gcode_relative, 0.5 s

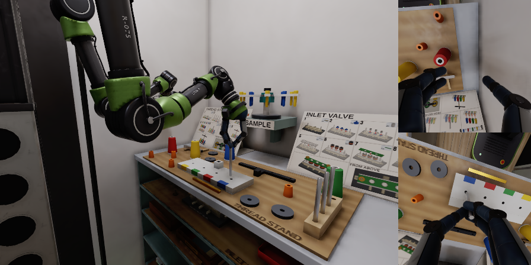R 464 -219 170, 0 0 -100, -38 93 0, 0, tips 0 -2 144, 12 6 146, -12 6 146. L 523 352 219, 8 10 -99, 18 98 11, 66, tips 0 42 146, 12 -41 147, -12 -41 147. Base. Camera -43 -630 327, 63 75 -18, 76 -64 -1

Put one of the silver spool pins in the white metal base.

T1 G91 G1 X-0.6 Y-5.1 Z-6.6 A1.1 B-0.3 C0.0 S0.0
T2 G91 G1 X0.0 Y0.0 Z0.0 A0.0 B0.0 C0.0 S66.6
